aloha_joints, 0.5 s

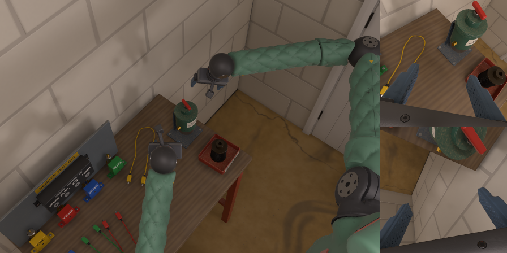R joints 26 89 -29 115 -113 78 101, 648 -651 288, 30 -22 -93, 92 33 21, 96. L joints 60 4 -66 97 -125 69 8, 708 -358 285, 20 -66 -72, -96 -29 0, 70. Torso joints 795. Camera 425 311 1584, 15 -50 -85, -95 -30 1
[1.054, 0.066, -1.153, 1.689, -2.186, 1.198, 0.134, 0.63, 0.448, 1.551, -0.506, 2.015, -1.965, 1.356, 1.763, 0.88, 0.795]

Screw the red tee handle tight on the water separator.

[1.055, 0.066, -1.153, 1.686, -2.185, 1.197, 0.132, 0.63, 0.396, 1.838, -0.688, 2.120, -2.170, 0.905, 1.818, 1.00, 0.795]
